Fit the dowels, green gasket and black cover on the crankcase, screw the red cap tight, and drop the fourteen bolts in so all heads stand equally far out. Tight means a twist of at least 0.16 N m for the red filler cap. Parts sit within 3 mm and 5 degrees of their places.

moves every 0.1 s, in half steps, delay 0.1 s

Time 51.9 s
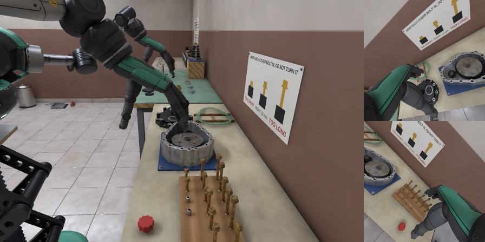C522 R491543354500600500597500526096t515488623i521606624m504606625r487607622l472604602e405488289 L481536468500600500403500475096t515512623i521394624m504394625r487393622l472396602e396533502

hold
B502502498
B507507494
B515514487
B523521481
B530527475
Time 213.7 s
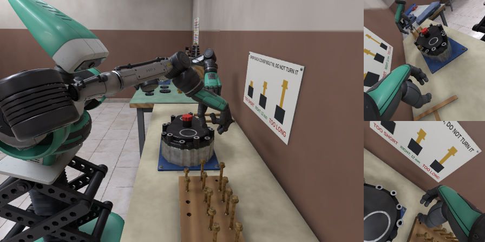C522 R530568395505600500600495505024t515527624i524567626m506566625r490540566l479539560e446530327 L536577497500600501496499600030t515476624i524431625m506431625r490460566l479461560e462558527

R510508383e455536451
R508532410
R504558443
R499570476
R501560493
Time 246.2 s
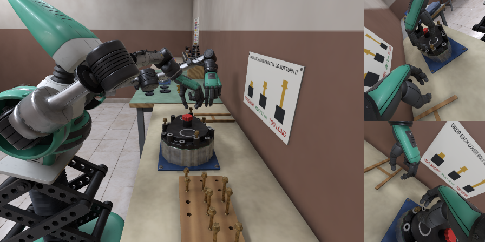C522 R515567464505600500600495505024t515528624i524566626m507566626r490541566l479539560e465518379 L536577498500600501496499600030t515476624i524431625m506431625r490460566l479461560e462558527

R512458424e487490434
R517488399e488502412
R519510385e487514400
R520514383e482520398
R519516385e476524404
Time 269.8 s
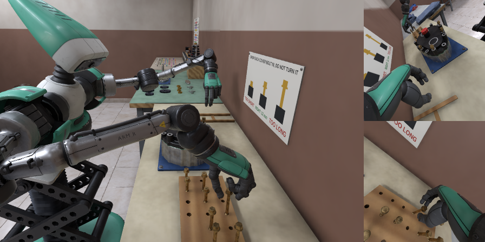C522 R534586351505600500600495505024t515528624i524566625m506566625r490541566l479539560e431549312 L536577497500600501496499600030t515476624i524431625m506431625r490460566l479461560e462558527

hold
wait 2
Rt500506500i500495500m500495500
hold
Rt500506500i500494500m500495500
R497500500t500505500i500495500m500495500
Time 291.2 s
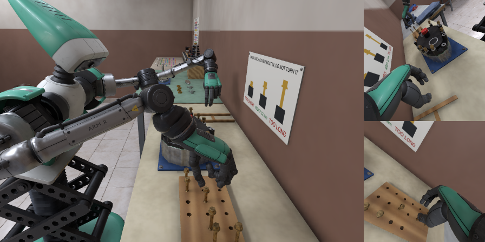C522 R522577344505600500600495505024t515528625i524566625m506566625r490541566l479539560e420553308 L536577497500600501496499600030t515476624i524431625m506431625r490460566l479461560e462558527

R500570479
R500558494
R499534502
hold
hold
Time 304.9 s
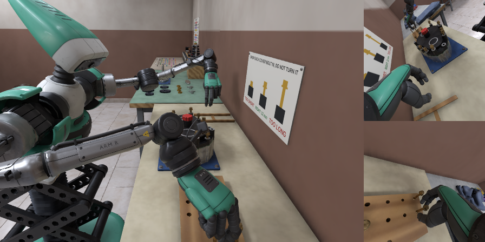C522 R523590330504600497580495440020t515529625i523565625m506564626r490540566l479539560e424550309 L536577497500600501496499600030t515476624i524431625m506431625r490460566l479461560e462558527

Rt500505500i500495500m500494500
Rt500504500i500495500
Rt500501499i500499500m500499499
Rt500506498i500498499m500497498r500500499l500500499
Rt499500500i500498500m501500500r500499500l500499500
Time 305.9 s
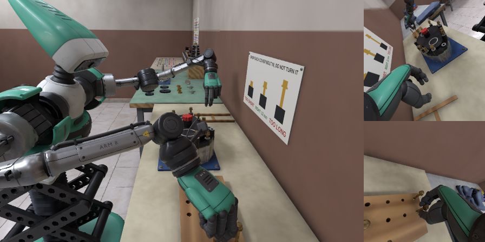C522 R524590330504600497580495440007t515536624i524558625m507558625r490540566l479539560e424550309 L536577497500600501496499600030t515476624i524431625m506431625r490460566l479461560e462558527

hold
hold
hold
hold
R500474500
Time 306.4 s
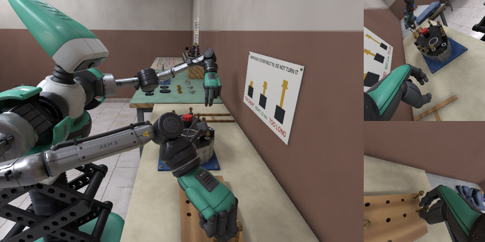C522 R524590330504600497580495440006t515536624i524557625m507558625r490540566l478539559e424550309 L536577497500600501496499600030t515476624i524431625m506431625r490460566l479461560e462558527

R500446500
R500418500
R500410506
R503412531500494500500
R505428562500486500500
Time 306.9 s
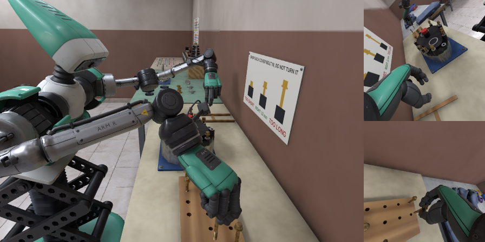C522 R524574331504600497580495440007t515536624i524557625m507558626r490540566l478539559e427546311 L536577497500600501496499600030t515476624i524431625m506431625r490460566l479461560e462558527

R508450590500480500500e530460520
R509470604500478500500e535460524
R508480611500478500500e535460527
R509482613500478500500
R509482613500476500500
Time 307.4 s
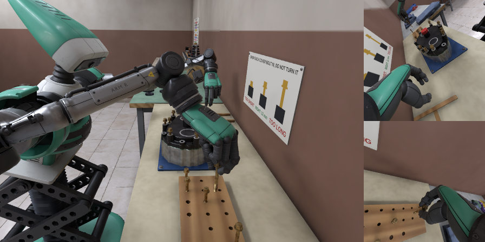C522 R525565354504600497589495454007t515536625i524557625m507558626r490540566l478539559e435536317 L536577497500600501496499600030t515476624i524431625m506431625r490460566l479461560e462558527

R511480611500476500500
R509480610500476500500e542468541
R508480611503476500500e541466545
R508482611503476500500e540466549
R509482610500478500500e541470553
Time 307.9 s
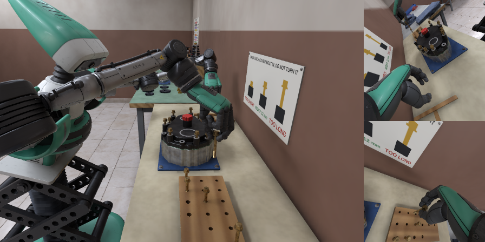C522 R528560382504600498596495474007t515536625i524557625m507558626r490540566l478539559e446528328 L536577497500600501496499600030t515476624i524431625m506431625r490460566l479461560e462558527

R511480611500478500500e543474557
R511480611501476498500e541476560
R509480610501476498500e536476562
R508484609501476498500e537482565
R509490604501478498500e534486562
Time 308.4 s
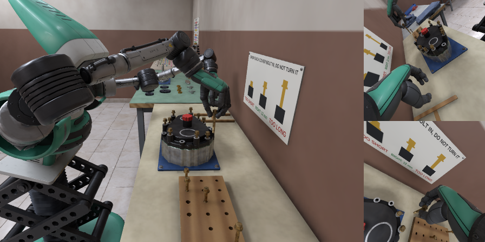C522 R530556410504600499600496494007t515536625i524557625m507558626r490540566l478539559e456522344 L536577497500600501496499600030t515476624i524431625m506431625r490460566l479461560e462558527

R508502590500482500500
R505520556500488500500
R502534523
R500528500
hold
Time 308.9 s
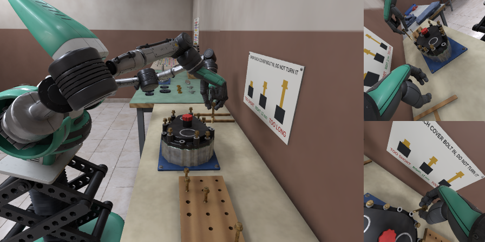C522 R531560426504600499600496505007t515536625i524557625m507558626r490540566l478539559e461523351 L536577498500600501496499600030t515476624i524431625m506431625r490460566l479461560e462558527

hold
R499498502
hold
hold
hold
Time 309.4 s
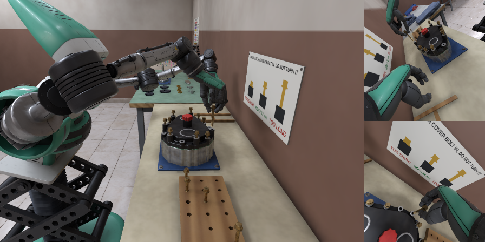C522 R531560426504600500600496505007t515536625i524557625m507558626r490540566l478539559e461523351 L536577498500600501496499600030t515476624i524431625m506431625r490460566l479461560e462558527

R499504502
R497508503
R499508502
hold
R500500500
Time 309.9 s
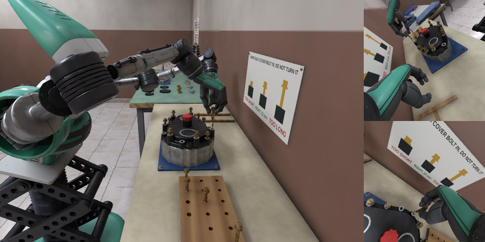C522 R531562426504600500600496505007t515536625i524557625m507558626r490540566l478539559e461523351 L536577498500600501496499600030t515476624i524431625m506431625r490460566l479461560e462558527

hold
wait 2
R498500499
R498504499
R500508497
R500512500
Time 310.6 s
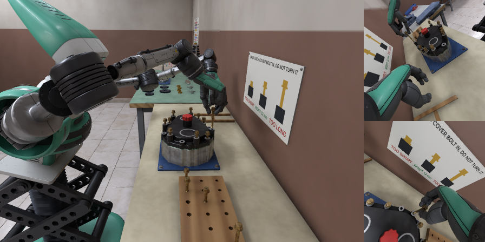C522 R531562426505600500600496505007t515536625i524557625m507558626r490540566l478539559e461523350 L536577497500600501496499600030t515476624i524431625m506431625r490460566l479461560e462558527

R500518500
R500532500
R498546499e502510494
R498548499
R498538499
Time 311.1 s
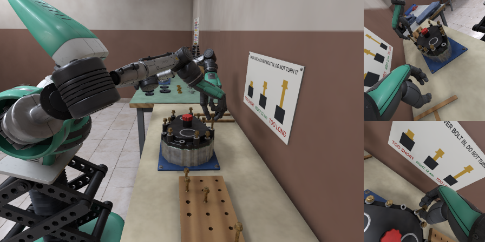C522 R531570426504600500600496505007t515536624i524557625m507558626r490540566l479539559e462526350 L536577497500600501496499600030t515476624i524431625m506431625r490460566l479461560e462558527

R500520500
R499508502
hold
hold
hold
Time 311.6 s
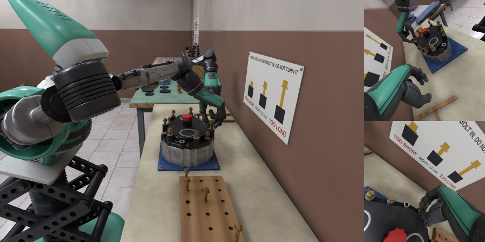C522 R531574426505600500600495505008t515535625i524557625m507558626r490540566l478539559e463527349 L536577497500600501496499600030t515476624i524431625m506431625r490460566l479461560e462558527

hold
Rt501499499i500503500m500501499
Rt501494499i500508500m500506499
Rt500493500i500508500m500507500
Ri500506500
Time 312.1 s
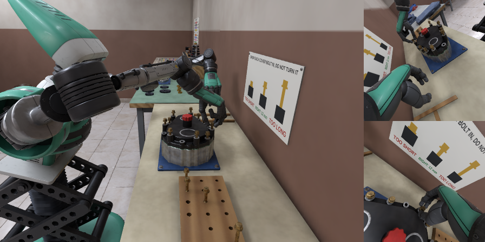C522 R531574426504600500600496505016t515532624i524562625m507563625r490540566l478539559e463527349 L536577497500600501496499600030t515476624i524431625m506431625r490460566l479461560e462558527

hold
hold
hold
hold
R500496500
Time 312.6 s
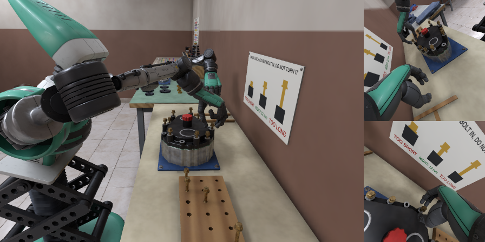C522 R531574426504600500600496505024t515528624i524566625m507566625r490540566l478539559e463527349 L536577497500600501496499600030t515476624i524431625m506431625r490460566l479461560e462558527

R498472499
R500446494
R501450462e479488475
R501476422e467502443
R502500392e460518424
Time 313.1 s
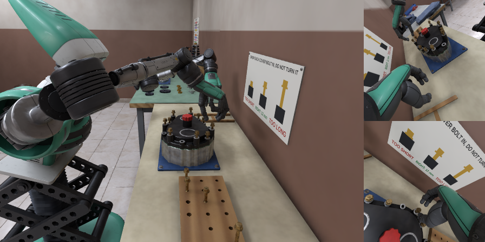C522 R532566422505600500600495505024t515528624i524566625m507566625r490540566l478539559e459525345 L536577498500600501496499600030t515476624i524431625m506431625r490460566l479461560e462558527

R503512382e457528421
R503514382
R502512383
R502514383
R503514382e448534443
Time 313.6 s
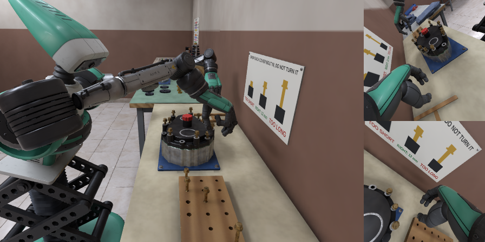C522 R532569393505600500600495505024t515528624i524566625m507566625r490540566l478539559e448534326 L536577498500600501496499600030t515476624i524431625m506431625r490460566l479461560e462558527

R503516382e448532450
R503514382e448530456
R502514383
R504512383
R502516383
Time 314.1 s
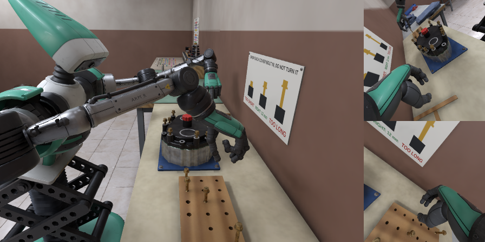C522 R534572363505600500600495505024t515528624i524566625m507566625r490540566l478539559e435542315 L536577497500600501496499600030t515476624i524431625m506431625r490460566l479461560e462558527

R503514382
R502514383
R503516388
R501540415
R500564450
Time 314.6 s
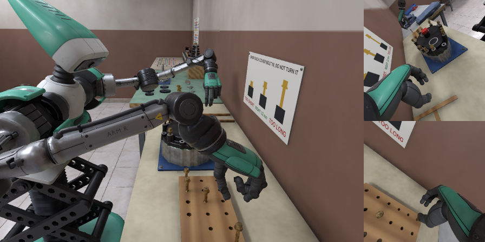C522 R535577334505600500600495505024t515528624i524566625m507566625r490540566l478539559e428549311 L536577497500600501496499600030t515476624i524431625m506431625r490460566l479461560e462558527

R500572482
R500558494
R499532502
R499512502
hold
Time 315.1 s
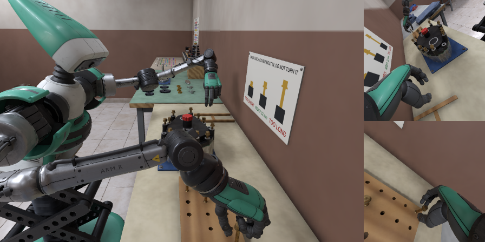C522 R535590330505600500600495505024t515528624i524566625m507566626r490540566l478539559e426552310 L536577497500600501496499600030t515476624i524431625m506431625r490460566l479461560e462558527

hold
hold
Rt500506500i500496500m500494500
hold
R499498502t500506500i500496500m500494500
Rt500505500i500496500m500495500
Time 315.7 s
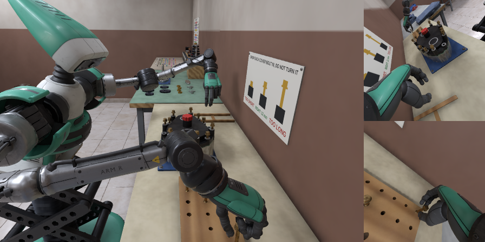C522 R535590330505600500600495505013t515533625i524563625m507561626r490540566l478539559e426552310 L536577497500600501496499600030t515476624i524431625m506431625r490460566l479461560e462558527

Rt500503500i500496500
Rt500500499i500498500m500499499
Rt501505499i499498500m500497499r500500499
Rt500501500i500498500m499500500
hold
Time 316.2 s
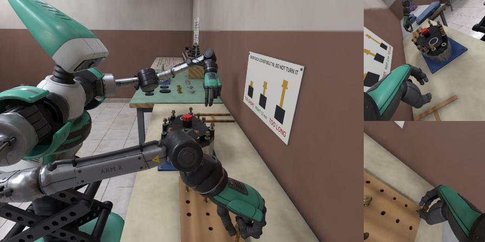C522 R535590330505600500600495505005t515538624i524558625m506556625r490540566l478539559e426552310 L536577497500600501496499600030t515476624i524431625m506431625r490460566l479461560e462558527

Rt500500499i500499500m500499500
Rt500499500m500501500
hold
Rm500501500
hold
hold
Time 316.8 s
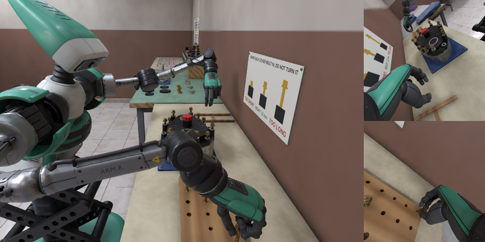C522 R535590330505600500600495505006t515536624i524557625m506558625r490540566l478539559e426552310 L536577497500600501496499600030t515476624i524431625m506431625r490460566l479461560e462558527

R498472499e503490500
R499442502e505482504
R497416510e508476506
R491414523e511476509
R480430554
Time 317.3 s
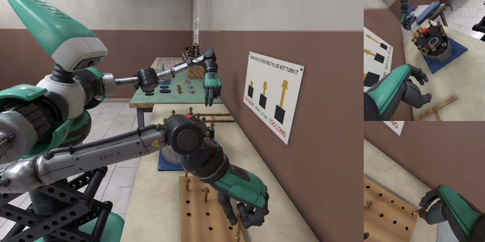C522 R534579331505600500600495505007t515536624i524558625m506558625r490540566l478539559e427548311 L536577497500600501496499600030t515476624i524431625m506431625r490460566l479461560e462557527

R468454588
R461468608
R458472611
R460476610
R460478610r500500501e520472514
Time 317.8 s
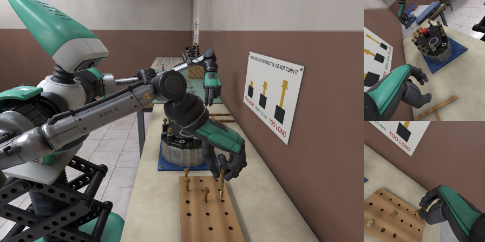C522 R526568354505600499600495505007t515536624i524558625m506558625r490540566l478539559e429545312 L536577497500600501496499600030t515476624i524431625m506431625r490460566l479461560e462558527

R461476611e523466517
R460474610e530462523
R460474610e532458527
R460474610
R460476610
